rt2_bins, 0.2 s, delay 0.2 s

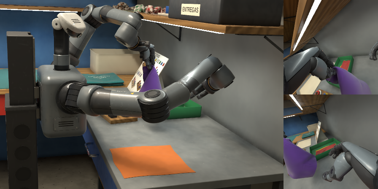R 567 -131 181, -54 51 -67, 68 73 1, 60, tips 16 8 124, 27 85 125, 6 85 125, -13 40 67. L 437 -1 292, 34 18 -92, -69 -62 -37, 0, tips 17 -36 124, 24 -51 125, 6 -47 124, -14 -43 56. Base. Camera -149 -1466 549, 34 91 -24, 94 -34 5

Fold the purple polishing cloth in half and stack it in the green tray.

0 128 129 129 128 128 132 94 128 128 128 128 128 128 128 128 128 128 128 128 128 127 128 128 128 120 253 128 128 128 128 128 128 128 128 128 128 128 128 128 128 128
